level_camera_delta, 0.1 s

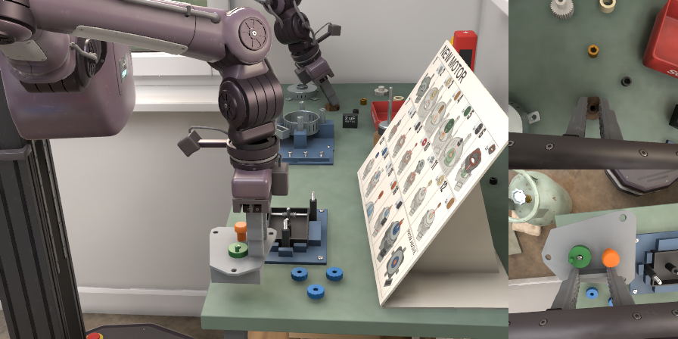R -15 484 787, 0 100 0, 11 0 99, 35. L 169 543 1528, 47 88 11, 24 0 -97, 15. Base. Camera 571, -2 43 90, 100 4 0

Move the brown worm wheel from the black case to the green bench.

R500500500500500500465 L500501500500500500513 B500500500
